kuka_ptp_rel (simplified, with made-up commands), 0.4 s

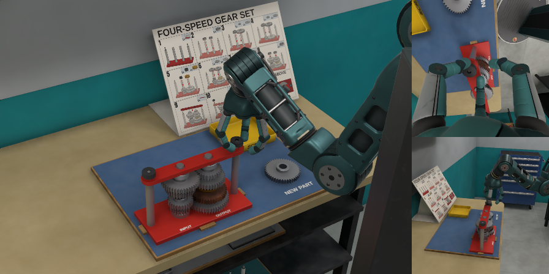R joints -55 12 114 -37 -103 -133, 344 259 184, 1 0 -100, -99 15 -1, 39, tips 0 -30 153, 24 14 152, -22 13 152. Torso joints 836. Base. Camera -778 336 989, 82 0 -58, 2 -100 2

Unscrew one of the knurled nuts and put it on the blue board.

PTP_REL {A1 3.44, A2 2.38, A3 -2.72, A4 1.12, A5 0.96, A6 -0.21}
GRIP(37.9)
SET_thumb({thumb_x 0.0, thumb_y 1.3, thumb_z -0.4})
SET_middle({middle_x -1.6, middle_y 0.6, middle_z 0.2})
SET_base({forward 0.2, left 0.0, turn_left 0.10})
